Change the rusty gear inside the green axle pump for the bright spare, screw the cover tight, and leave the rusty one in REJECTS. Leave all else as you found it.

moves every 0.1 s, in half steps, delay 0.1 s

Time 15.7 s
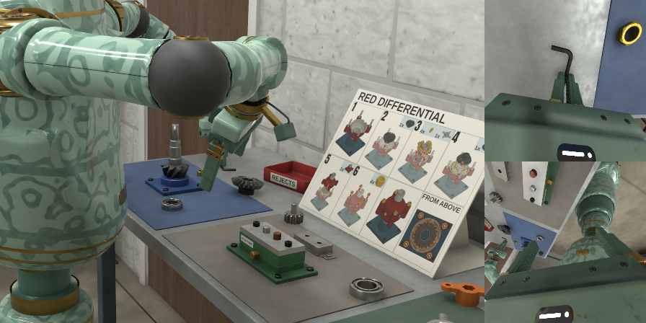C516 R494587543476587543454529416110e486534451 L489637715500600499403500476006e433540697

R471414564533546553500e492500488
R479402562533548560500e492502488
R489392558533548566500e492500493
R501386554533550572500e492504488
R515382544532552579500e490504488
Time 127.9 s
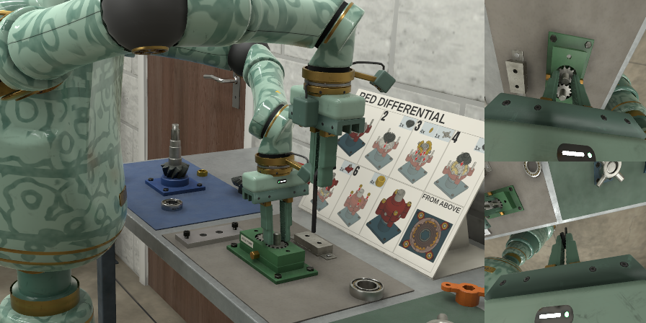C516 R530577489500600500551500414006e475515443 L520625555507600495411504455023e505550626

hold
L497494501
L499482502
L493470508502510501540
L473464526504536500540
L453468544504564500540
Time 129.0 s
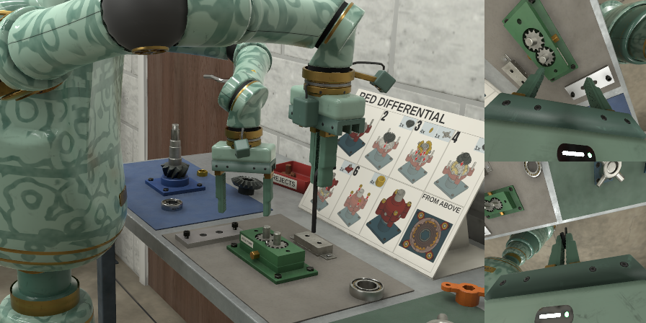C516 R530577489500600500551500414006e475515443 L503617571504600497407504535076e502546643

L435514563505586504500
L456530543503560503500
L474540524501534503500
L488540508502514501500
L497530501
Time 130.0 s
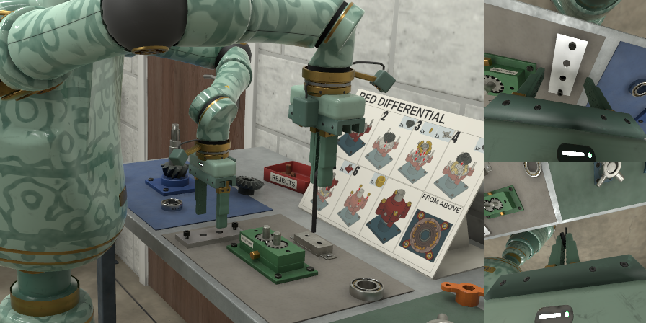C516 R530577489500600500551500414006e475515443 L489627585500600500449500586076e496555654

L500528500497500501500
L500532500
L500530500
L498524499
hold
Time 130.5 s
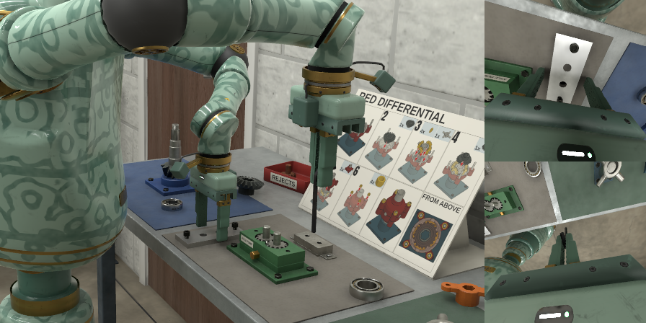C516 R530577489500600500551500414006e475515443 L489634585500600499449500586076e494560655

hold
hold
L500500500500498500460
L500500500500498500460
L500500500500500500460
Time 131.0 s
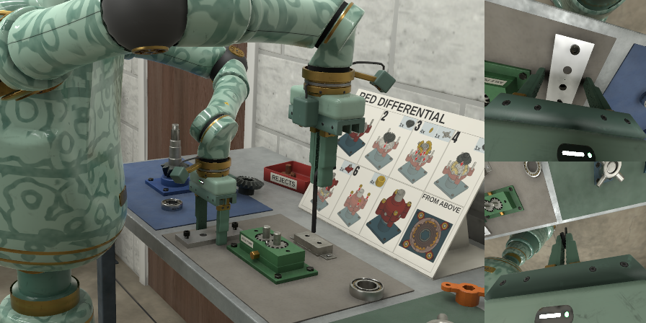C516 R530577489500600500551500414006e475515443 L489636585500600499449500586060e494561655

L499500502500500500490
L499500502500500500490
L498500499500500500490
L498490499
L498474499
L500446500
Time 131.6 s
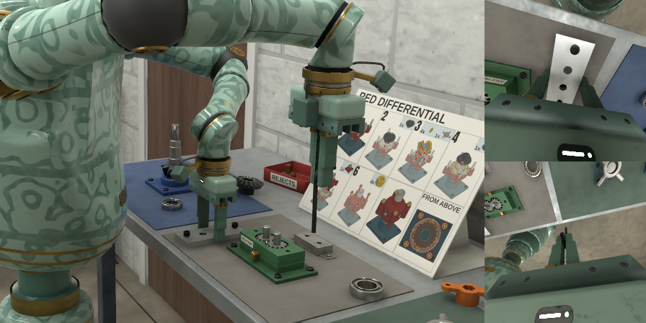C516 R530577489500600500551500414006e475515443 L489635585500600499449500586056e494561655

L500414500
L516408487502476501500
L539430464502438501500
L558458443502408501500
L567480436500396500500e528476438
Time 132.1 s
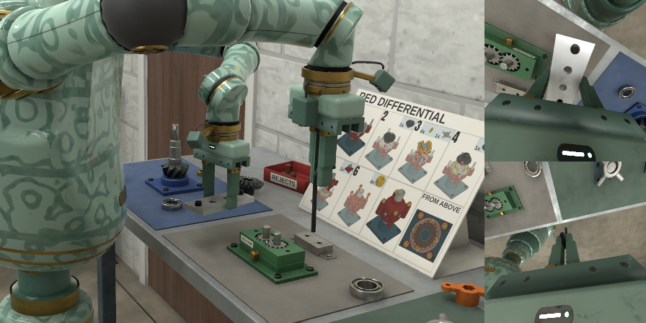C516 R530577489500600499551499414006e475515443 L495616580500600500425500566056e499547652

L567494436500392500500e523490434
L567498436500390500500e521488429
L564498439499396497500
L560498444499406497500
L543504459499432497500
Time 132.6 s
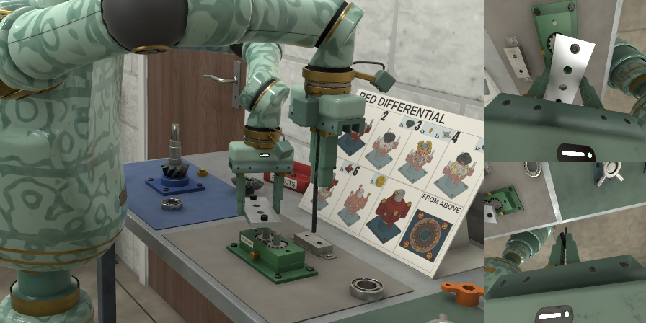C516 R530577489500600500551500414006e475515443 L513615563500600500404500472056e505541633

L523514479500464500500
L508516495500486500500
hold
hold
hold
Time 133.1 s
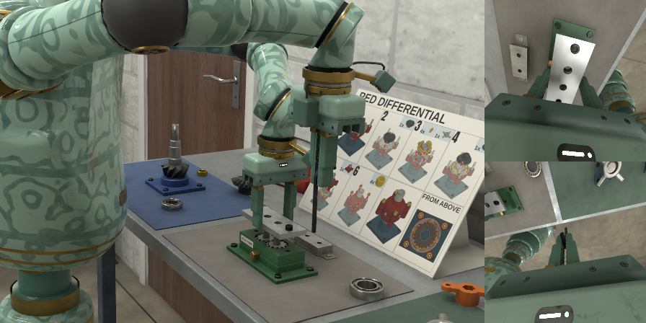C516 R530577489500600500551500414006e475515443 L518618558500600500414500449056e506542626

L498500499
L498504499498500499500
L497508501
L497508501499500497500
L497508501
L498508499498500499500
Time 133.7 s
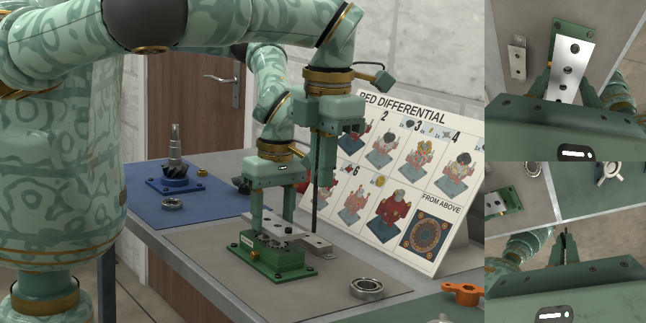C516 R530577489500600500551500414006e475515443 L518619558501600499414500449056e506543627

L500510500
L499510502
L499508502
L498508499
L498508499
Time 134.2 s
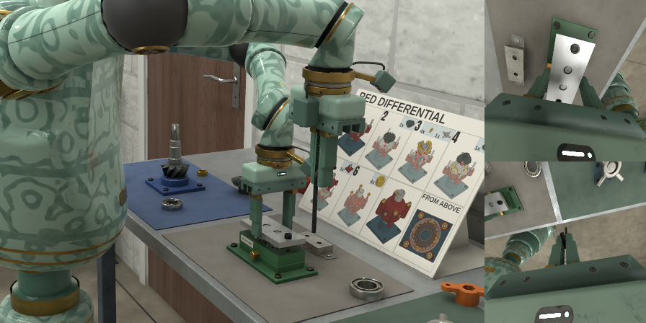C516 R530577489500600500551500414006e475515443 L518622558501600498414500449056e506545627

L500508500
L500508500
L500508500
hold
hold
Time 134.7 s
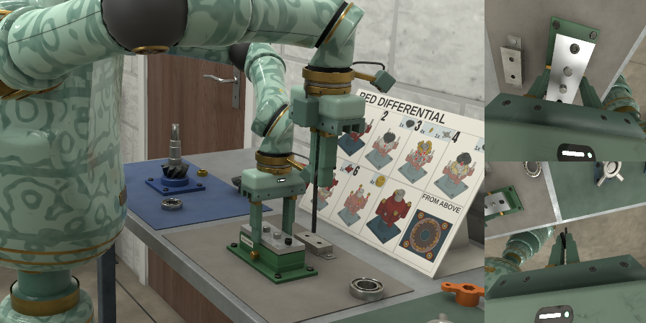C516 R530577489500600500551500414006e475515443 L518625558501600499414500449056e505547626

hold
L500502500500500500514
hold
hold
hold
L497490501
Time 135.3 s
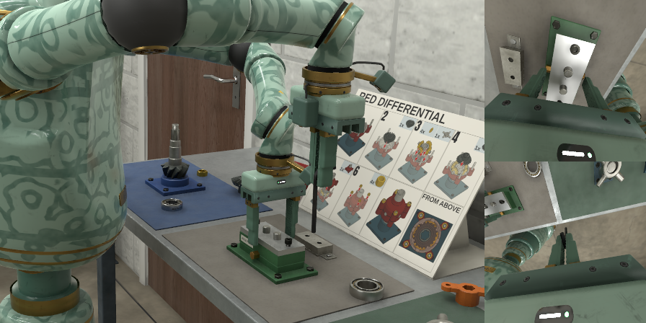C516 R530577489500600500551500414006e475515443 L518626558501600499414500449070e505548626

L497478501
L501468498500488500460
L505464493500468500460
L507470488501442503463
L509484482501418503500
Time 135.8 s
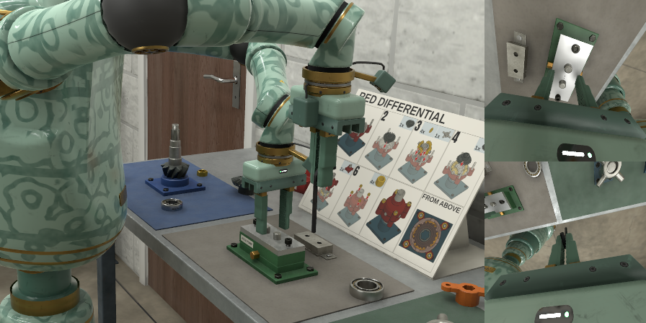C516 R530577489500600500551500414006e475515443 L519620558501600499420500439029e506543626

L512492479499404502500
L512496479500400500500
L512494479502400501500
L510494478502400501500
L510496478500400500500
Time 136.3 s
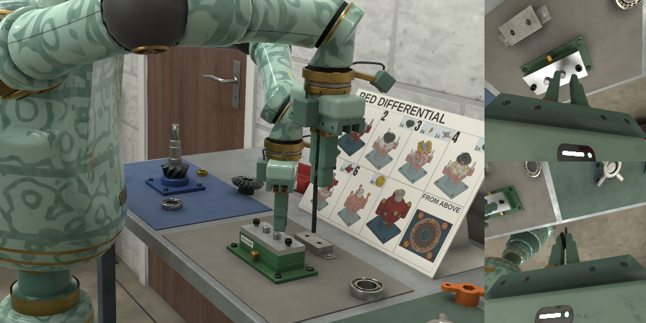C516 R530577489500600500551500414006e475515443 L522617552500600500495500400019e506536618

L512496479500404500500
L511496483500418500500
L507496488500444500500
L503498493498468499500
hold
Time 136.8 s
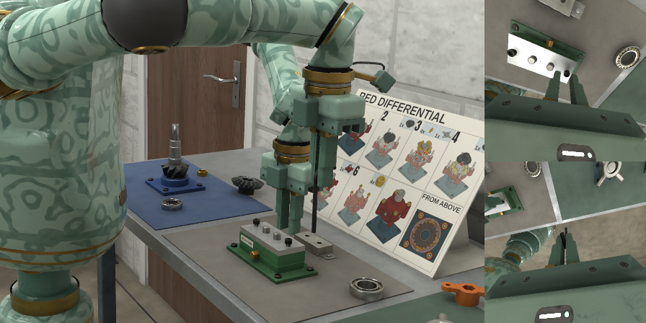C516 R530577489500600500551500414006e475515443 L525616547500600501567501426019e506532610

L499498502500498500500
hold
hold
L498510499500484500500
L498520499500468500500
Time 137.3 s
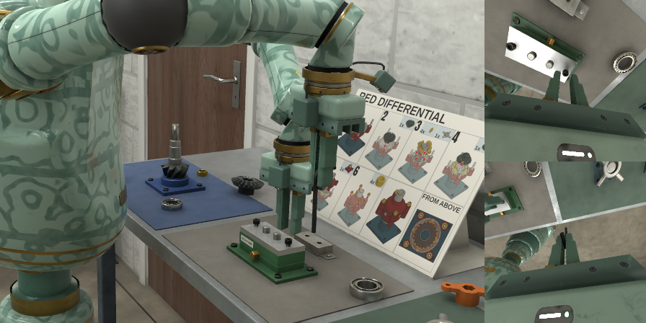C516 R530577489500600500551500414006e475515443 L525616547500600500572500430019e506531610

L500524500500462500500
L500522500500464500500
L498514499500476500500
L498504499500492500489
hold
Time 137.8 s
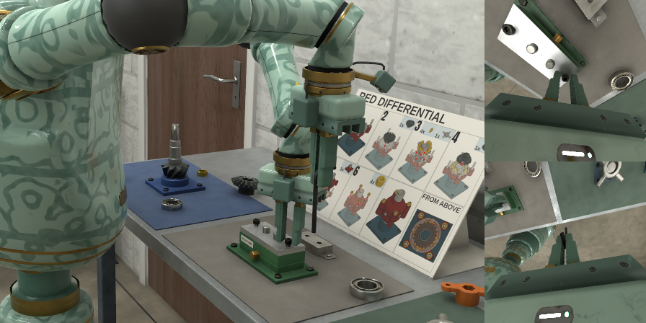C516 R530577489500600500551500414006e475515443 L525622547500600500589501454019e505533607

hold
hold
L499498502500508500500
L499498502500548500500
L499498502498592499500
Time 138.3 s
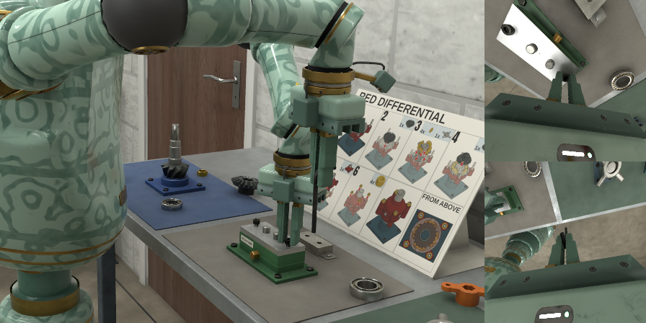C516 R530577489500600500551500414006e475515443 L525622547500600500585501448012e505533607

L500498500498612499500
L500498500500616500500
L498498499501616498500e500522511
L498498499498616499500
L498498499500616500500
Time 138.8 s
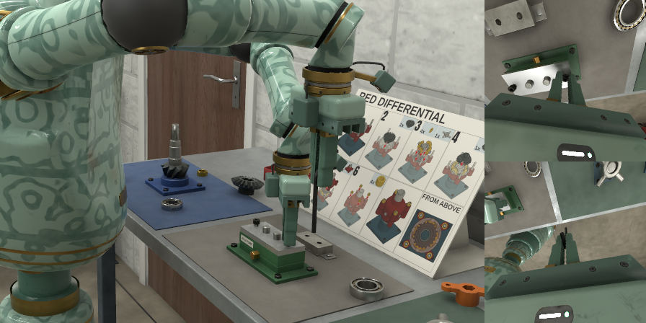C516 R530578489500600500551500414006e475515443 L525622547501600500497500400012e506540611

L500498500500616500500
L500498500500616500500
L499498502498616499500
L499498502498616499500
L499498502501616498500
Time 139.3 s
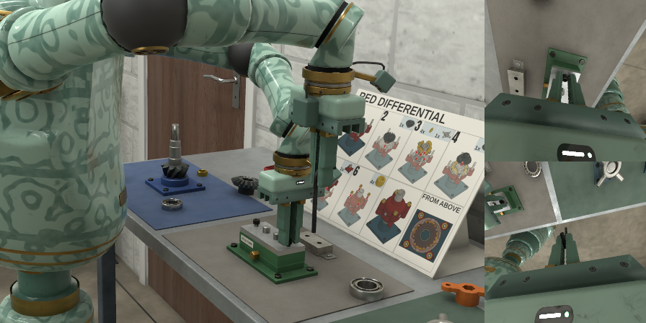C516 R530577489500600500551500414006e475515443 L525622547500600499410500457012e505548614

L500498500501616498500e497514501
L500498500500616500500
L500498500500616500500
L500498500499618497500
L500498500499616497500
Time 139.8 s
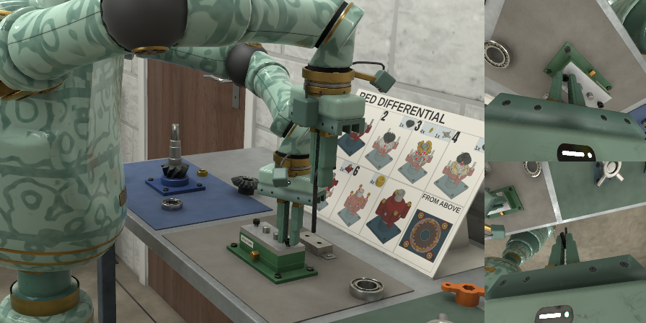C516 R530577489500600500551500414006e475515443 L525622547499600500421499561012e505553614

L500498500498614499500
L500498500500616500500
L500498500501616498500
L502498501499616497500
L500498500498616499500
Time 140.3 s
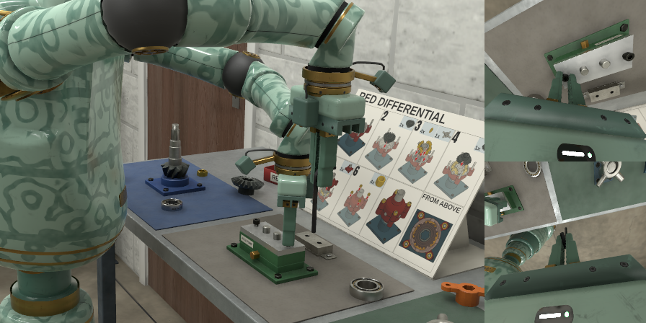C516 R530577489500600500551500414006e475515443 L525622547500600501518500598012e503559615

L500498500498614499500
L500498500498616499500
L500498500499616497500
L500498500501608498500
L500498500500568500500
